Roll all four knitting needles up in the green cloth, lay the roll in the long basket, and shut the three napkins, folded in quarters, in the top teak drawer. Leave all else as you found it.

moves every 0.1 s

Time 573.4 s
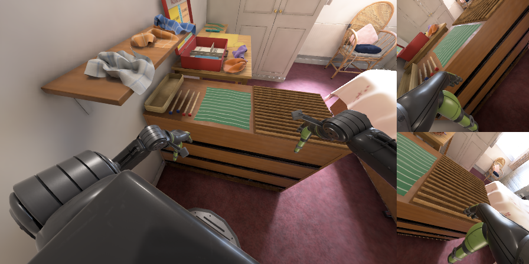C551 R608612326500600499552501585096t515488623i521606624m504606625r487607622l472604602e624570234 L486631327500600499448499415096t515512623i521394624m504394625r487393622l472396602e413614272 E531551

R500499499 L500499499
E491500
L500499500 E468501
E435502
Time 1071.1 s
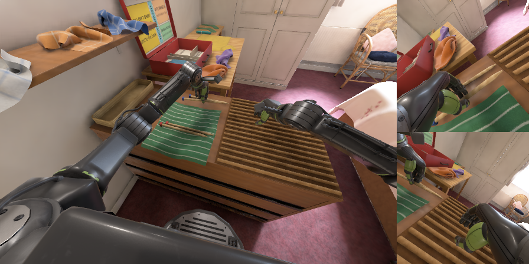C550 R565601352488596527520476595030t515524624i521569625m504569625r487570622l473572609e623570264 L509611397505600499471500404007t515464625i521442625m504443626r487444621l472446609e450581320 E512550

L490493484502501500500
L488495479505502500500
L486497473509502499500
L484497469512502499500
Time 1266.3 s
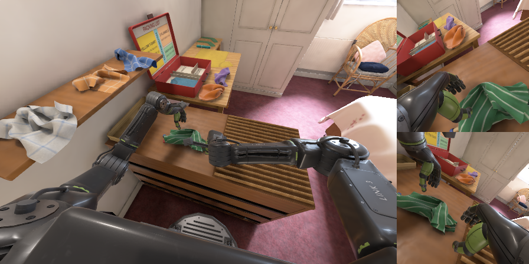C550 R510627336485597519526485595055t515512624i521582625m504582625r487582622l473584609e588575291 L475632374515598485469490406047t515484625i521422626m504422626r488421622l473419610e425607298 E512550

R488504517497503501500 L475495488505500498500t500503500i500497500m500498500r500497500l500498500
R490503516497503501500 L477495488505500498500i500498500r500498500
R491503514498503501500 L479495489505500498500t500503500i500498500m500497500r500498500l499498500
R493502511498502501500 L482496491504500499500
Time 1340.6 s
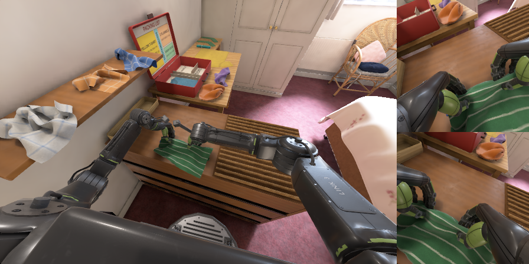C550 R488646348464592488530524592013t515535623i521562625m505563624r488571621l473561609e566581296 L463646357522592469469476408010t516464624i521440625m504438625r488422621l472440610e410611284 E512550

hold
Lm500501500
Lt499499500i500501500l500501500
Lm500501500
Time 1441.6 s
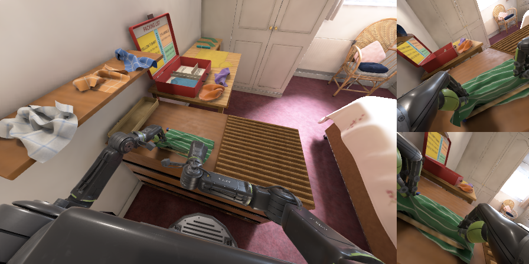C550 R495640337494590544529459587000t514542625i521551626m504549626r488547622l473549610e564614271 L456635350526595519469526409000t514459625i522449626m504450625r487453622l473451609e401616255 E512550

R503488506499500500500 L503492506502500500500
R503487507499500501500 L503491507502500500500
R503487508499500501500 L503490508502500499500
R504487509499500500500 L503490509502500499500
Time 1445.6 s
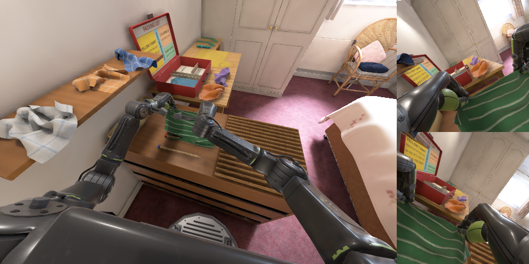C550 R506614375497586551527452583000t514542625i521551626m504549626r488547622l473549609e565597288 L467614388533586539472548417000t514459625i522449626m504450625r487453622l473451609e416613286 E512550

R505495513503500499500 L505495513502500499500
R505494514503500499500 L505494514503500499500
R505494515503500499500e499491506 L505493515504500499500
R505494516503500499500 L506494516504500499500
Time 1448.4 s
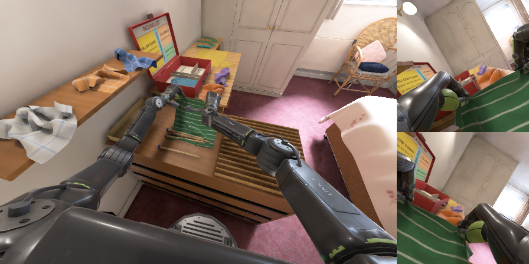C550 R515619405502575566524435573000t514542625i521551626m504549626r488547622l473549610e555583296 L476618418538575554476565427000t514459625i522449626m504450625r487453622l473451609e429604303 E512550

R501497499e502504501 L501497498e503506501
Re503506502 L501498498e501509502
Re504508503 Le500511503
Re505510503 Le500513504
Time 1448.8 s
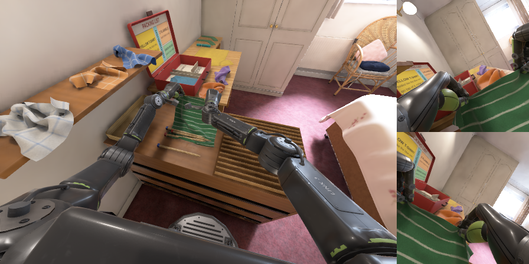C549 R514615406502575566523435573000t514542625i521551626m504549626r488547622l473549609e557582298 L475615419538575554476564427000t514459625i522449626m504450625r487453622l473451609e429604304 E512550

Re505511503 Le500514504
Re504511503 Le500514504
Re504511503 Le500514505
Re504511503 Le501514505
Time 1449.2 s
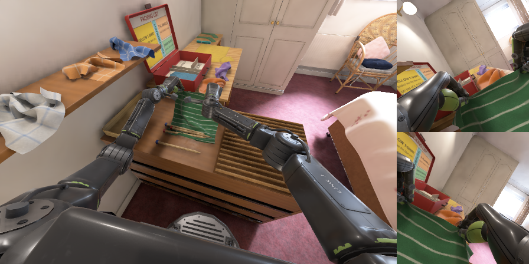C550 R515605405502575566524435573000t514542625i521551626m504549626r488547622l473549609e560577297 L477604418538575554476565428000t514459625i522449626m504450625r487453622l473451609e430601305 E512550

R501499498e503510502 Le501512505
Re502508502 L501498498e501510504
Re500507501 L501499498e500507503
R500499499e499505501 Le500504503
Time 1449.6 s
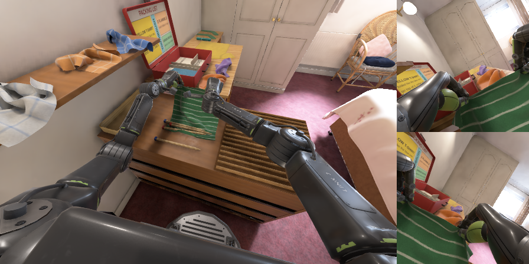C550 R516599407502575566524436573000t514542625i521551626m504549626r488547622l473549609e563575300 L478599419538575554476564427000t514459625i522449626m504450625r487453622l473451609e431600307 E512550

hold
hold
hold
hold
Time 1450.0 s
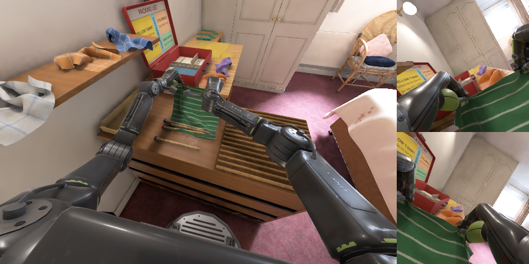C550 R512598407502575566524436573000t514542625i521551626m504549626r488547622l473549609e558575300 L474598420538575554476565427000t514459625i522449626m504450625r487453622l473451609e427600308 E512550

hold
R503502500500499501500 L502502500
R505505501500499502500e502498501 L504505502499500501500
R507507503500499502500e502496502 L506508503
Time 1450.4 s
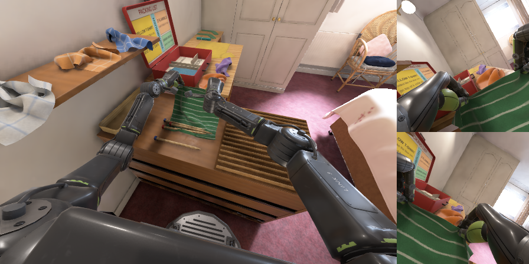C550 R513600407501575566524436573000t514542625i521551626m504549626r488547622l473549609e559575300 L475599420538575553476564427000t514459625i522449626m504450625r487453622l473451609e428599309 E512550

R507508504500499502500e501497501 L506509503
R508510503499499502500 L506510503499500500500
R508510503499498502500 L506509504499500500500
R507510503500498503500 L506510503499500501500
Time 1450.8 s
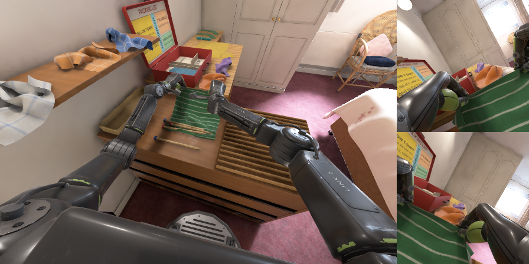C550 R516605410497576565524437574000t514542625i521551626m504549626r488547622l473549609e560575300 L478605422538577552475563426000t514459625i522449626m504450625r487453622l473451609e430599310 E512550

R507510503500499503500 L506510503
R506510502500499502500 L506510503499500500500
R506509501500498502500 L505509502
R505508500500498503500 L504508500
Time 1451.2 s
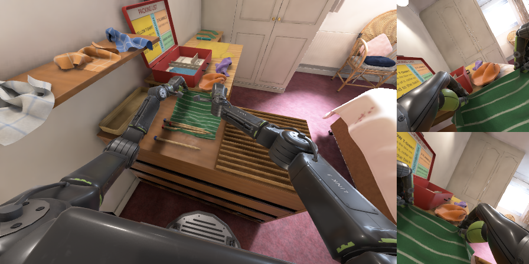C550 R518609411492576565525438575000t514542625i521551626m504549626r488547622l473549609e561577299 L480609424538577551475562425000t514459625i522449626m504450625r487453622l473451609e432598311 E512550

R505508500500498503500 L503508500499500501500
R504508500500498503500 L503509500
R504508500500498503500 L503508500
R504509500500498503500 L503508499499500500500
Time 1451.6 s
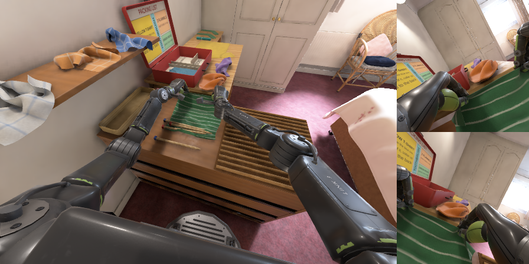C550 R520614411487575564526440576000t514542625i521551626m504549626r488547622l473549609e562579298 L481614424537578550474560424000t514459625i522449626m504450625r487453622l473451609e434598311 E512550

R504509499500498503500 L503508499
R503508499500498503500 L502507499
R503507499500498503500 L502506499499500501500
R502506499500498503500 L502506499
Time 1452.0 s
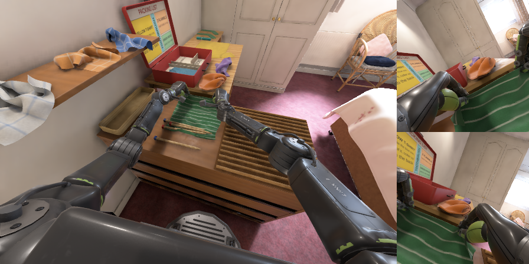C550 R520618412482575564526441577000t514542625i521551626m504549626r488547622l473549609e562581297 L481618424537579549474559423000t514459625i522449626m504450625r487453622l473451609e435598311 E512550

R502505499501498503500 L502505500
R502504499501498502500 L502504499
R502503499500499501500 L501502499
hold
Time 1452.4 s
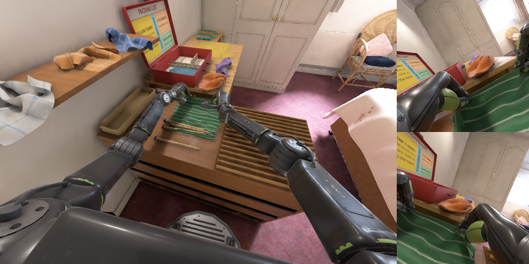C550 R521620412479574564526441577000t514542625i521551626m504549626r488547622l473549609e562583297 L482620425536579549474559423000t514459625i522449626m504450625r487453622l473451609e435598311 E512550

hold
R501498499
hold
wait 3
R501497498
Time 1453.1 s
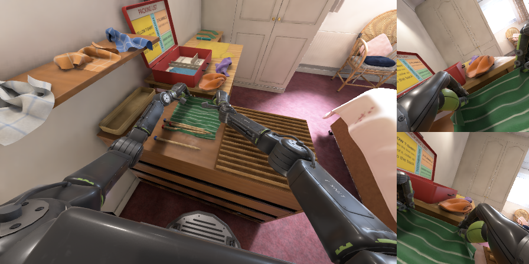C550 R521620412479574564526441577000t514542625i521551626m504549626r488547622l473549609e562583297 L482620425536579549474559423000t514459625i522449626m504450625r487453622l473451609e436598311 E512550

hold
hold
hold
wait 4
R500500499501500501500 L501501499
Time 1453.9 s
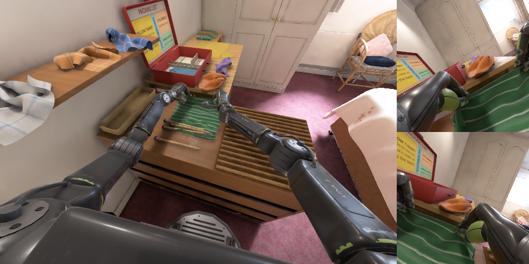C550 R521620412479574564526441577000t514542625i521551626m504549626r488547622l473549609e562583297 L482620425536579549474559423000t514459625i522449626m504450625r487453622l473451609e436598311 E512550

R501501499501499501500 L502503500
R501501499 L502505502501500500500
R502501500501499501500 L502506502
R501502500 L502507502501500499500
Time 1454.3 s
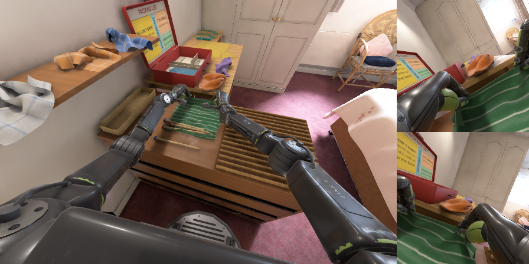C550 R521620412477573564526441577000t514542625i521551626m504549626r488547622l473549609e562584297 L482622426537579549474559424000t514459625i522449626m504450625r487453622l473451609e437597312 E512550

R501502499501500501500 L502506502502500499500
R501501499501499501500 L502506501
R502501500501499501500 L502506501501499500500
R502501500501499501500 L502506502501499500500
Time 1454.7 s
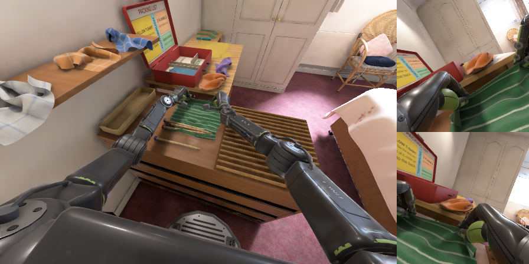C550 R521622413475572565525440576000t514542625i521551626m504549626r488547622l473549609e561585296 L483626427537578551475561425000t514459625i522449626m504450625r487453622l473451609e439596313 E512550

R501502500 L502506502
R502502500501499501500e496497502 L502506501501500500500
R501501500501499502500e497496502 L501506501
R501500500e497497502 L502503501501500500500
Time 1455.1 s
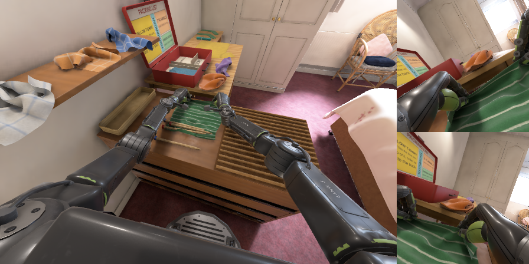C550 R521623413473571565525440576000t514542625i521551626m504549626r488547622l473549609e559584297 L484630429538577552475562426000t514459625i522449626m504450625r487453622l473451609e443595314 E512550

R500500499500499501500e497498501 L501502500
L501500499t502488496i499507498m500501499r500498500l499497500
L501498499t501497498i499500499m500497500r500494500l499493501
L501498500t501505499i499493499m500492500r500487501l499486501
